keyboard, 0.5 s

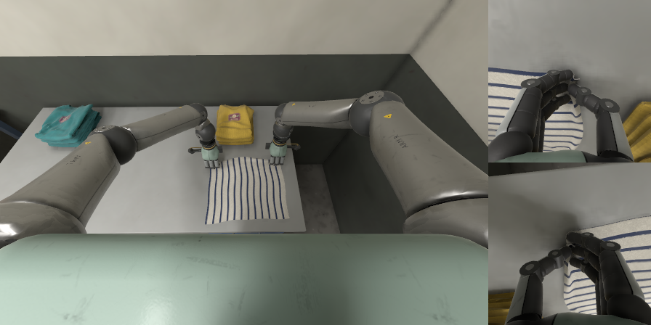R 154 768 451, 0 100 -5, -1 -5 -100, 0, tips 0 -6 140, 23 6 143, 0 11 144, -23 5 143. L -150 768 431, 0 100 -5, -1 5 100, 0, tips 0 6 141, 23 -4 144, 0 -10 144, -23 -5 144. Base. Head 0 60. Camera 1583, 0 87 49, 100 0 0

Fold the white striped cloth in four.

R> a1 s2 thumb 0 4 -2 index 0 -2 0 middle 0 -3 -1 ring 0 -2 0 L> r1 s2 thumb 0 -6 -3 index 0 4 -2 middle 0 6 -2 ring 0 5 -2
